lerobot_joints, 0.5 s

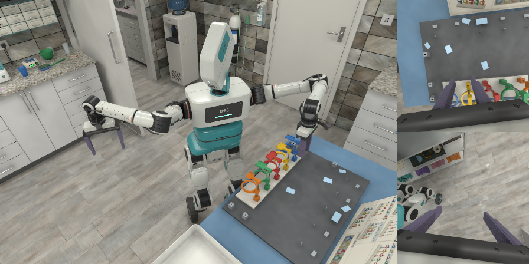R joints 117 16 67 97 62 100 59, 171 -604 234, 0 0 -100, 0 -100 0, 128. L joints 126 58 -108 106 -74 97 -102, 437 307 182, 7 6 -100, 54 -84 -2, 45. Torso joints 326. Base. Camera 1174 -387 1079, -75 18 -64, 27 96 -5
{"right_j1.pos": 117.4, "right_j2.pos": 15.7, "right_j3.pos": 67.1, "right_j4.pos": 97.5, "right_j5.pos": 61.6, "right_j6.pos": 99.9, "right_j7.pos": 58.9, "right_grip.pos": 100, "left_j1.pos": 126.1, "left_j2.pos": 57.6, "left_j3.pos": -108.1, "left_j4.pos": 105.6, "left_j5.pos": -73.9, "left_j6.pos": 97.2, "left_j7.pos": -101.8, "left_grip.pos": 36, "t1.pos": 326.3, "forward.pos": 0.0, "left.pos": 0.0, "turn_left.pos": 0.0}

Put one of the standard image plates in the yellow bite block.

{"right_j1.pos": 117.4, "right_j2.pos": 15.7, "right_j3.pos": 67.1, "right_j4.pos": 97.5, "right_j5.pos": 61.6, "right_j6.pos": 99.9, "right_j7.pos": 59.0, "right_grip.pos": 100, "left_j1.pos": 116.7, "left_j2.pos": 64.2, "left_j3.pos": -115.2, "left_j4.pos": 106.4, "left_j5.pos": -99.9, "left_j6.pos": 84.1, "left_j7.pos": -97.3, "left_grip.pos": 36, "t1.pos": 326.3, "forward.pos": 0.0, "left.pos": 0.0, "turn_left.pos": 0.0}
